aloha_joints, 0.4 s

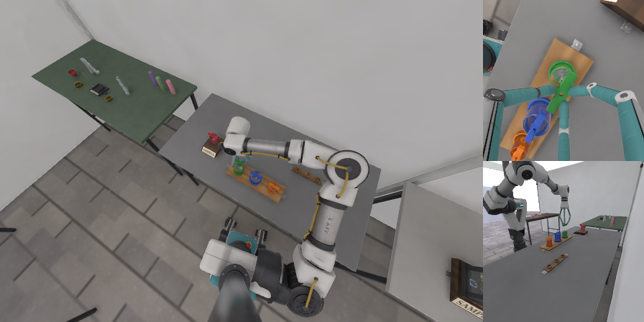R joints 128 4 -103 104 118 -74 104, 480 150 145, 0 0 -100, 98 -21 0, 18, tips 0 -19 199, 12 7 198, -11 7 198. Torso joints 261. Base. Camera 137 17 943, 40 14 -91, 33 -95 0
[2.225, 0.073, -1.799, 1.807, 2.062, -1.291, 1.813, 0.10, 0.000, -0.019, 0.199, 0.012, 0.007, 0.198, -0.011, 0.007, 0.198, 0.261, 0.000, 0.000, 0.000]

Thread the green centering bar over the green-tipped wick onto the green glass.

[2.199, 0.064, -1.827, 1.815, 2.039, -1.261, 1.811, 0.01, 0.000, -0.012, 0.197, 0.007, 0.004, 0.196, -0.006, 0.003, 0.196, 0.262, 0.000, 0.000, 0.000]
